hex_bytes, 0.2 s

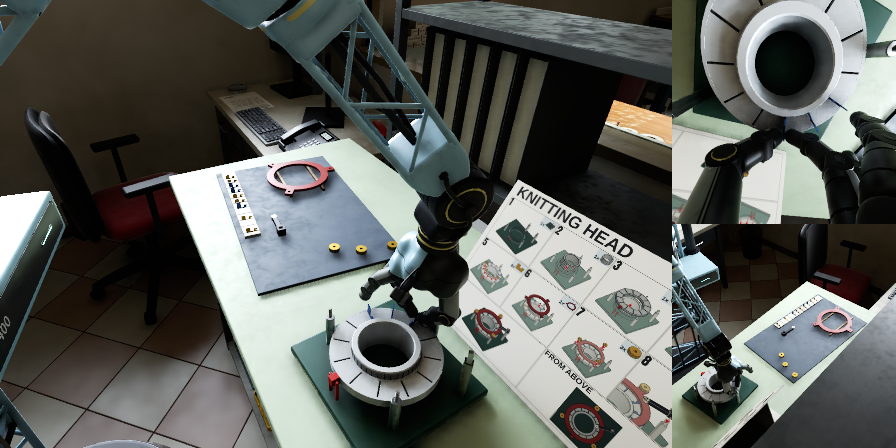R 144 540 511, -1 99 15, -73 -11 67, 1, tips 0 -13 175, 30 94 176, 0 11 178, -30 94 176. Base. Camera 632, 0 57 82, 100 0 0

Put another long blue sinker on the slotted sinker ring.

800800800800800800F0D8007EF7FF800800800800800800800800800800800800
